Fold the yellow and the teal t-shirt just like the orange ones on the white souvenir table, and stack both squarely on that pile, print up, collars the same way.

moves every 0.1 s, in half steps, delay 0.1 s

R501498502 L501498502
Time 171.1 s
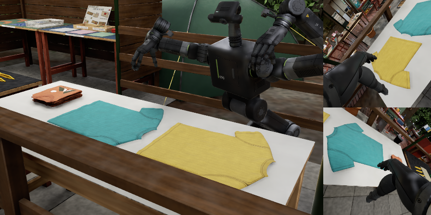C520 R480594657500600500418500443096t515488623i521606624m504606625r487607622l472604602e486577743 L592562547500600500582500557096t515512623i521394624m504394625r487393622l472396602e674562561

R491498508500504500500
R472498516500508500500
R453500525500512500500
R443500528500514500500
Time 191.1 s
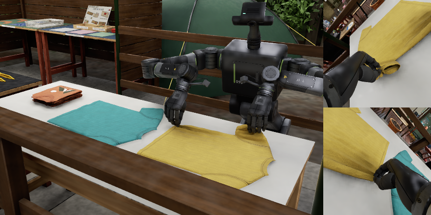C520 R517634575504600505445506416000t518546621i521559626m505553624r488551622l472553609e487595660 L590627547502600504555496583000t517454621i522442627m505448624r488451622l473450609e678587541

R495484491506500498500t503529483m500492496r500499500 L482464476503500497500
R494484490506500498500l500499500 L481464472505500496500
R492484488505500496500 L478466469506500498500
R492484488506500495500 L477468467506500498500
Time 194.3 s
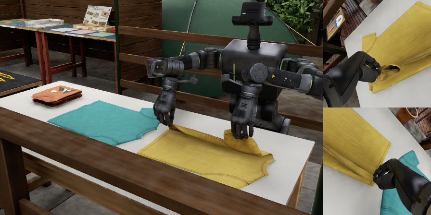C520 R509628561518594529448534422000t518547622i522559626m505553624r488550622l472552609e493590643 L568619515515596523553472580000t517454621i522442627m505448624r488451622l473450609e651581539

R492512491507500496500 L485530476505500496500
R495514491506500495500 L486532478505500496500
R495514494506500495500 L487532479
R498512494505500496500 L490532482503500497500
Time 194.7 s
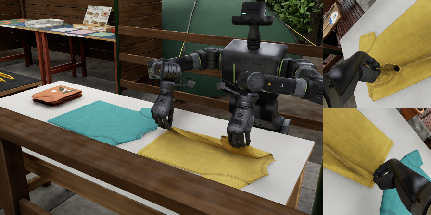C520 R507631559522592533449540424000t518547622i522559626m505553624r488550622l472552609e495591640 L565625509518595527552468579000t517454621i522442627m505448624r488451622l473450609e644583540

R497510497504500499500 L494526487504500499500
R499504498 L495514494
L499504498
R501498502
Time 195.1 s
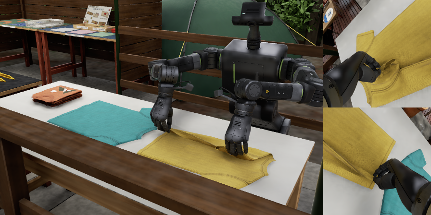C520 R506632559523591536450542425000t518547622i522559626m505553624r488550622l472552609e496591638 L563630507519594529552465578000t517454621i522442627m505448624r488451622l473450609e640586541

hold
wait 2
R501500504 L503502503
R502502506499500498500 L503506503
R504504507 L503512503
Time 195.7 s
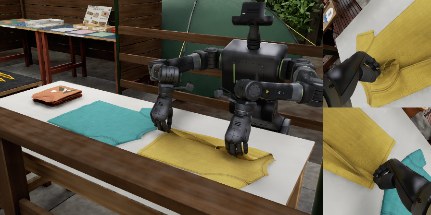C520 R506633559523591535450542424000t518547622i522559626m505553624r488550622l472552609e496591638 L563630507519594529552465578000t517454621i522442627m505448624r488451622l473450609e641586541

R505506509 L503512503
R505506509 L503512503
R504504507502500499500 L503510503
R504500505 L501506502499500498500
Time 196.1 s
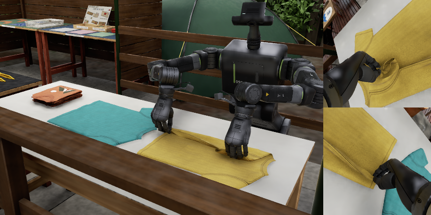C520 R507634560523591535450542424000t518547622i522559626m505553624r488550622l472552609e495593639 L564633507519594529552466578000t517454621i522442627m505448624r488451622l473450609e641587541

L501500502
hold
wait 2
R501498502
Rt502525486i498478490m500494497r500501500l500501500 Lt502476487i498523490m500506497r500499500l500499500
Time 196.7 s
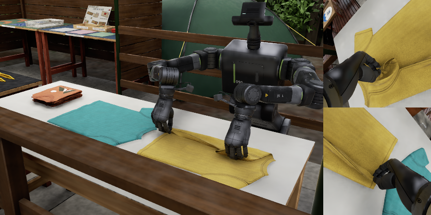C520 R508635560524590536450543425000t518547622i522559626m505553624r488550622l472552609e495593639 L564634507519594528551466579000t517454621i522442627m505448624r488451622l473450609e641588541

Rt499509495i498488495m500500499r499505500l500505500e500494500 Lt500491496i498513495m500500499r499494500l500495500
R501498502498500501500t497492501i497498498m500506501r500508500l500509500 L501498502500500503500t499507502i500501498m500494501r500489501l500490500
Rt497486503i496502499m500508502r500508500 Lt499513503i502499498m500492501r500489500l500492500
Rt498484503i498502499m500508502r500507500l500506500 Lt498515503i501499498m500492501l500494500
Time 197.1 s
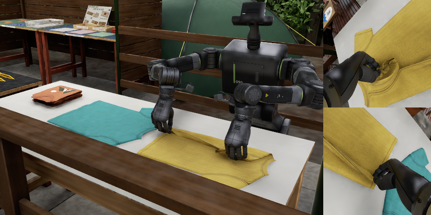C520 R507635560523591535450542424000t516544622i522558625m504555624r487556622l472558609e495592639 L564634507519594528552466579000t516456622i521442626m504444624r487444622l473443609e641588540

Rt499489502l500504500 L500498503t499510502m500497501r500498499l500496500
Rt499496500i500502500m500503500r500504500l501504500 Li500497501m500497501r500498500l500495500
Rt500498500i500503500m500503500r500504500l501504500 L500498500t500503500i500496500m500497500r500496500l500495500
R500498497t500498500i500504500m500504500r500504500l500504500 L499498498t500503500i500495501m500496500r500495500l500495500
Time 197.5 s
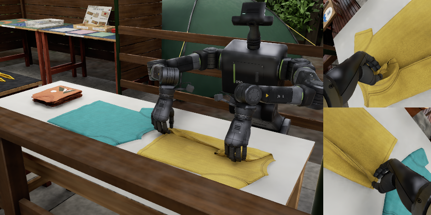C520 R507635560523591535450542424015t515531624i521561625m504562625r487562622l472564609e495592640 L563634507518594528552466579015t515469625i521439625m504438625r488439622l473437609e641588540

R498496494t500497500r500503500l500503500 L496496495t500501500i500498500m500498500r500498500l500498500
R495496491t500496500i500504500m500504500r500504500l500504500 L495496491t500504500i500496500m500496500r500496500l500495500
R494496490 L494496490t500502500i500498500m500498500r500498500l500497500
R494496490t500496500i500504500m500504500r500504500l500504500 L494498490t500505500i500495500m500496500r500495500l500495500
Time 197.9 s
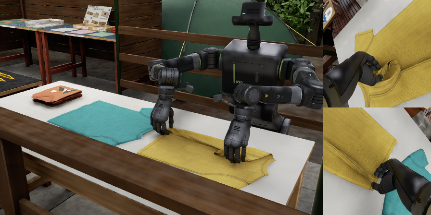C520 R507635559523591535450542424023t515528624i521566625m504566625r487567622l473568609e496592639 L563634505518594529552466579022t515472624i521435625m504434625r488434622l472432610e640588541

R495496491 L493496492m500497500
R496496495
hold
hold
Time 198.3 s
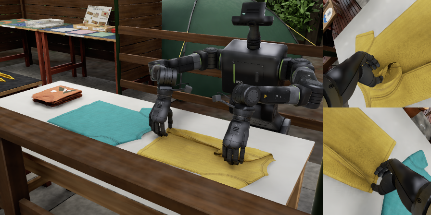C520 R505634557523591535450542424029t515525624i521569625m504569625r487570622l473571609e497591637 L561633504518594528552466579030t515476624i521431625m504431625r487430622l472428609e637588541

hold
R500498500493500504500 L500500497495500504500
R499498498487500509500 L500500494490500506500
R497498497481500511500 L499500493485500510500
R497498497481500511500 L498498491484500509500e519500497
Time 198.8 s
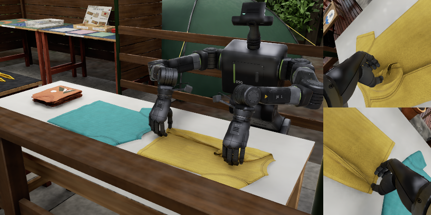C520 R505634556521593531449537423030t515525624i521569625m504569625r487570622l473571609e496592638 L561634503516595526552470580030t515476624i521431625m504431625r487430622l472428609e639588541

R498500494481500511500 L495500488484500509500e513500497
R496498493482500513500 L494498487485500510500e511502498
R495500491484500512500 L493500485487500509500
R492496491484500512500 L491496484488500508500
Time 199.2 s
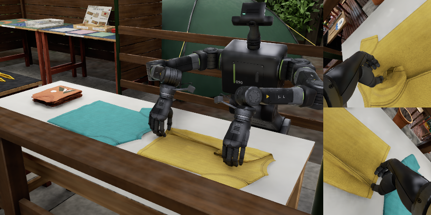C520 R504635554511598517446521418030t515525624i521569625m504569625r487570622l473571609e493593643 L559634500509599514554483582030t515476624i521431625m504431625r487430622l472428609e643589540

R492498491487500509500 L491498481490500506500
R492496488488500508500 L489498478491500505500
R493498485488500508500 L489498475492500507500
R493498485490500506500 L488498476492500507500
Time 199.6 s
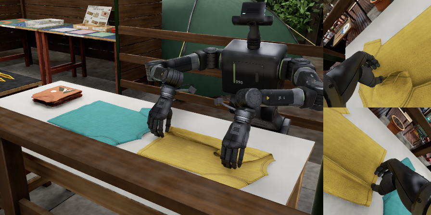C520 R502635552506599509445511417030t515525624i521569625m504569625r487570622l473571609e493594645 L557634496505600508555491583030t515476624i521431625m504431625r487430622l472428609e643589540

R491496487491500505500 L489496475491500505500
R490492485491500505500 L489492475493500504500
R493490485493500504500 L493490477494500502500
R494486484494500502500 L493488477495500504500
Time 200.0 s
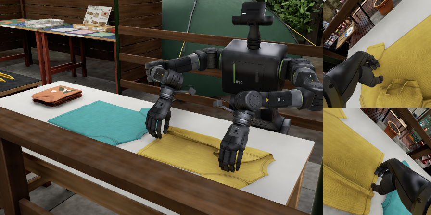C520 R500634548502600502445503416030t515525624i521569625m504569625r487570622l473571609e493595645 L554634490502600503555497583030t515476624i521431625m504431625r487430622l472428609e640590541

R494480484497500503500 L494484481495500504500
R494478487 L496480483
R497474487 L497474487
R497468487 L498468489
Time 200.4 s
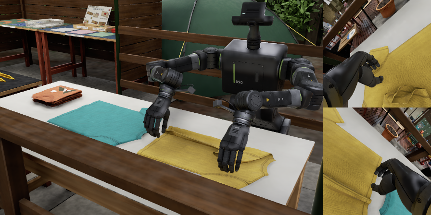C520 R498631544500600500445500416030t515525624i521569625m504569625r487570622l473571609e494593642 L553631485500600500555500583030t515476624i521431625m504431625r487430622l472428609e637588542

R498462489e507476483 L498462491
R499458490 L499460493
R499460490 L500458494
R501462492 L502460496
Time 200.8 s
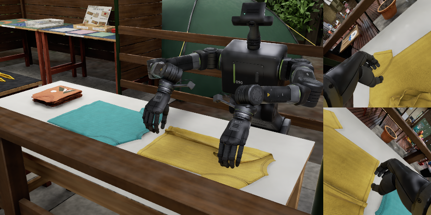C520 R497625542500600500445500416030t515525624i521569625m504569625r487570622l473571609e495590640 L552625483500600500555500583030t515476624i521431625m504431625r487430622l472428609e635586542

R500476497 L503476500
hold
R501498502
L501498502
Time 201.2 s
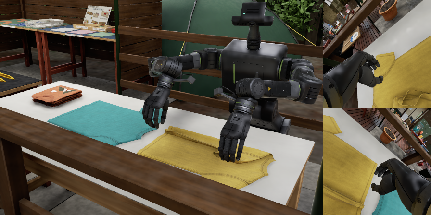C520 R497620541500600500445500416030t515525624i521569625m504569625r487570622l473571609e496587638 L552620482500600500555500583030t515476624i521431625m504431625r487430622l472428609e634583542

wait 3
L503496503
hold
L503496503
hold
hold
B503500500
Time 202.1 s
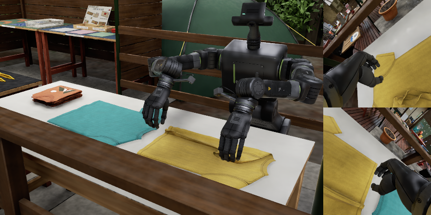C520 R497620541500600500445500416030t515525624i521569625m504569625r487570622l473571609e496587638 L552620482500600500555500583030t515476624i521431625m504431625r487430622l472428609e634583542

B513500500
B526500500
B538501500
B545501500
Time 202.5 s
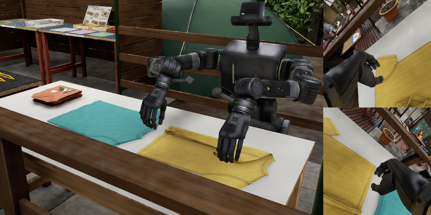C520 R494619536500600500445500416030t515525624i521569625m504569625r487570622l473571609e493587634 L549619477500600500555500584030t515476624i521431625m504431625r487430622l472428609e631583539

B545501500
B539501500
B528501500
B514500500
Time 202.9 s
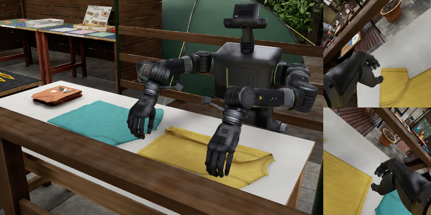C520 R484621520500600500445501416030t515525624i521569625m504569625r487570622l473571609e484588619 L539621461500600500555500583030t515476624i521431625m504431625r487430622l472428609e622584523

hold
hold
hold
hold
